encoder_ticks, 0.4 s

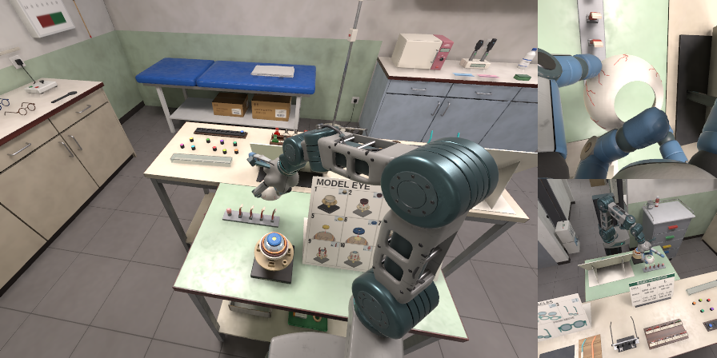R joints 11 -50 4 117 -4 32 85, 547 261 181, 31 34 -89, 74 -68 0, 77, tips 0 -47 157, 126 0 136, 0 49 158, 24 0 99. Torso joints 577. Base. Camera 21 177 733, 71 12 -69, 17 -99 0
2171,1479,2090,3378,2000,2415,3014,77,0,-47,157,126,0,136,0,49,158,24,0,99,577,0,0,2048

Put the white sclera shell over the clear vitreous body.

2228,1414,1891,3467,1924,2534,2973,62,0,-37,155,126,0,136,0,34,155,24,0,99,577,0,0,2048
